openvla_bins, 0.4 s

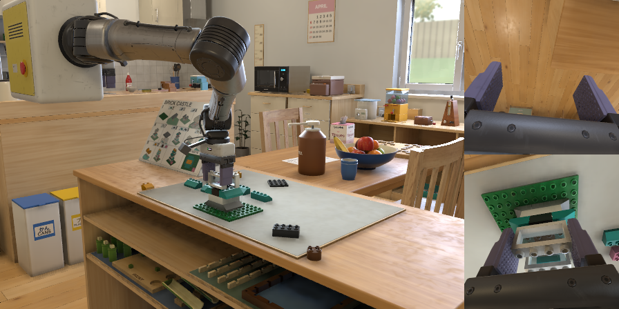R -41 67 1241, 0 98 19, -66 -15 74, 63. L -547 -302 1911, 1 98 20, 62 15 -77, 94. Base. Camera 413, -1 -98 -20

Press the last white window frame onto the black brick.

127 130 129 128 128 128 137 128 128 128 128 128 128 255 128 128 128
